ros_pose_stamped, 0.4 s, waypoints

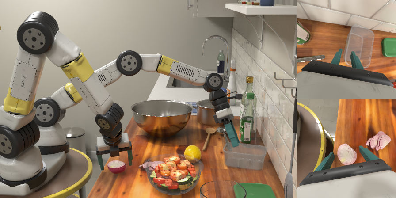R 398 -10 34, -4 51 -86, 96 26 10, 95. L 855 171 66, 37 -28 -88, -23 -95 21, 34. Camera 692 -1373 634, -12 96 -24, 99 12 -1
right_pose: {position: {x: 0.3982, y: -0.0095, z: 0.0344}, orientation: {x: -0.576, y: -0.774, z: -0.197, w: 0.175}}
right_gripper: {position: 0.0950}
left_pose: {position: {x: 0.8552, y: 0.1712, z: 0.0664}, orientation: {x: 0.967, y: -0.090, z: 0.204, w: 0.128}}
left_gripper: {position: 0.0336}

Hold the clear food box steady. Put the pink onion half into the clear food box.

right_pose: {position: {x: 0.3982, y: -0.0100, z: 0.0340}, orientation: {x: -0.576, y: -0.774, z: -0.197, w: 0.175}}
right_gripper: {position: 0.0569}
left_pose: {position: {x: 0.8546, y: 0.1711, z: 0.0665}, orientation: {x: 0.967, y: -0.089, z: 0.204, w: 0.127}}
left_gripper: {position: 0.0000}
